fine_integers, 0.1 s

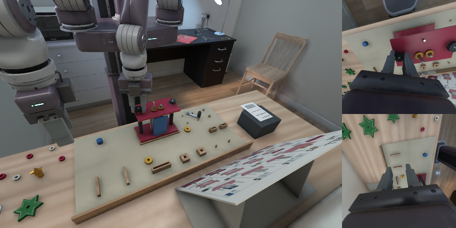R 511 -274 235, 0 0 -100, -100 -2 0, 37. L 388 -78 151, -1 0 -100, 40 92 -1, 25. Base. Camera 815 -183 497, -67 37 -65, 44 90 5
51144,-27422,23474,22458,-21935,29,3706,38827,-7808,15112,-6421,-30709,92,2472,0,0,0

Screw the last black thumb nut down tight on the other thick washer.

51148,-27383,23485,22454,-21934,35,3706,38737,-7679,15123,-13678,-28280,150,0,-2,6,1
